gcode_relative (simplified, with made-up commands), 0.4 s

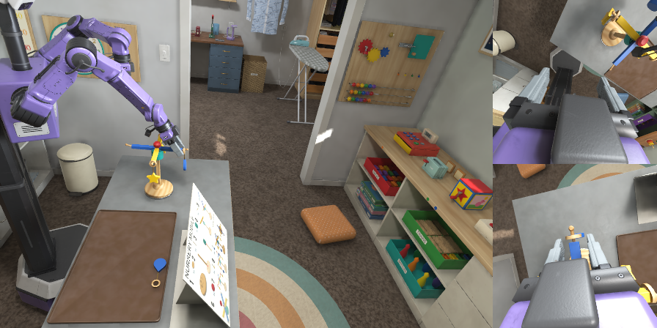R 590 -304 245, 47 -19 -86, -39 -92 -1, 46. L 418 -50 452, 0 0 -100, 0 -100 0, 94. Base. Camera 230 -1433 992, 45 70 -56, 88 -47 12

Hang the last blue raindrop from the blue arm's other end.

T1 G91 G1 X-9.7 Y4.2 Z27.2
